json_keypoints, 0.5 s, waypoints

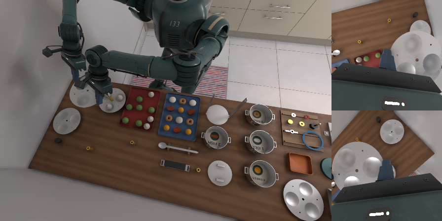R 579 -152 264, 51 -2 -86, -2 -100 1, 0. L 578 28 262, 50 2 -86, 2 -100 -2, 0. Base. Camera 568 455 833, -24 -29 -93, -67 74 -6
{"right": {"points": [518.0, -149.7, 366.8, 579.3, -142.0, 263.4, 578.9, -162.0, 263.7]}, "left": {"points": [517.8, 25.1, 366.0, 578.4, 18.1, 262.2, 578.0, 38.1, 262.5]}, "base": [0.0, 0.0, 0.000]}

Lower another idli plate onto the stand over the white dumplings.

{"right": {"points": [396.3, -166.9, 365.6, 456.4, -154.9, 262.0, 456.7, -174.9, 261.8]}, "left": {"points": [394.6, -1.1, 364.8, 455.0, -9.9, 261.0, 454.8, 10.1, 261.1]}}
